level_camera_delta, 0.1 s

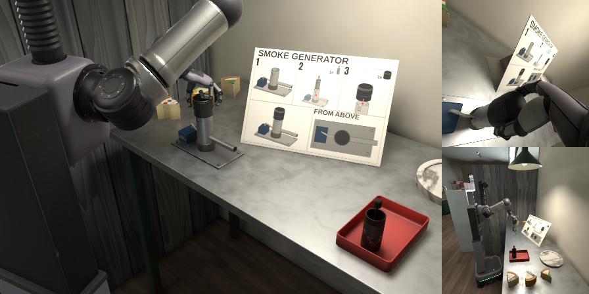R -78 551 1148, 0 100 0, 99 0 13, 66, tips 13 0 104, 20 78 105, 5 78 105, -9 34 55. Base. Camera 1563, -3 52 85, 100 5 0

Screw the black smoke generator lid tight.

R500500500500432500499t500500500i500501500m500500500r500500500 B500500500
